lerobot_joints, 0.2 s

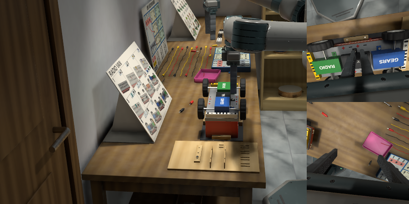R joints 109 63 -87 117 107 -104 -127, 489 -355 265, 0 0 -100, 6 -100 0, 124. L joints 101 30 -97 128 97 -83 87, 448 88 139, 0 0 -100, 16 99 0, 15. Torso joints 608. Base. Camera 718 1789 760, 3 -93 -36, -100 -1 -6
{"right_j1.pos": 108.9, "right_j2.pos": 63.1, "right_j3.pos": -86.6, "right_j4.pos": 117.5, "right_j5.pos": 107.0, "right_j6.pos": -103.8, "right_j7.pos": -127.1, "right_grip.pos": 97, "left_j1.pos": 101.5, "left_j2.pos": 29.9, "left_j3.pos": -97.1, "left_j4.pos": 127.8, "left_j5.pos": 96.8, "left_j6.pos": -83.0, "left_j7.pos": 87.5, "left_grip.pos": 11, "t1.pos": 607.7, "forward.pos": 0.0, "left.pos": 0.0, "turn_left.pos": 0.0}

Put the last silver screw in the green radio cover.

{"right_j1.pos": 108.9, "right_j2.pos": 63.0, "right_j3.pos": -86.6, "right_j4.pos": 117.4, "right_j5.pos": 107.0, "right_j6.pos": -103.8, "right_j7.pos": -127.0, "right_grip.pos": 97, "left_j1.pos": 103.8, "left_j2.pos": 36.9, "left_j3.pos": -95.7, "left_j4.pos": 125.6, "left_j5.pos": 100.3, "left_j6.pos": -85.9, "left_j7.pos": 78.5, "left_grip.pos": 11, "t1.pos": 607.6, "forward.pos": 0.0, "left.pos": 0.1, "turn_left.pos": 0.0}
